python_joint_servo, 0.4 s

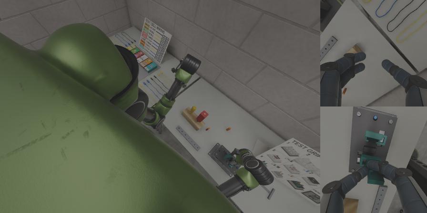R joints 10 -15 125 16 -76 155, 411 -251 131, -4 -1 -100, -96 -28 4, 8, tips 0 -16 144, 12 -2 142, -12 21 147. L joints 4 11 129 -23 -105 -157, 492 292 301, 0 0 -100, 77 64 0, 29, tips 0 24 145, 12 -22 146, -12 -23 147. Torso joints 724. Base. Camera 74 46 888, 29 33 -90, 75 -66 0
right.servo_j([0.176, -0.261, 2.186, 0.283, -1.328, 2.702])
right.gripper.move(0.008)
right.move_thumb(0.000, -0.016, 0.144)
right.move_index(0.012, -0.002, 0.142)
right.move_middle(-0.012, 0.021, 0.147)
left.servo_j([0.075, 0.191, 2.259, -0.395, -1.827, -2.741])
left.gripper.move(0.029)
left.move_thumb(0.000, 0.024, 0.145)
left.move_index(0.012, -0.022, 0.146)
left.move_middle(-0.012, -0.023, 0.147)
torso.move(0.724)
base.move(0.000, 0.000, 0.000)

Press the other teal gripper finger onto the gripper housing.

right.servo_j([0.191, -0.207, 2.134, 0.337, -1.376, 2.675])
right.gripper.move(0.000)
right.move_thumb(0.000, -0.006, 0.141)
right.move_index(0.012, -0.004, 0.142)
right.move_middle(-0.012, 0.003, 0.140)
left.move_index(0.012, -0.023, 0.146)
left.move_middle(-0.012, -0.023, 0.146)
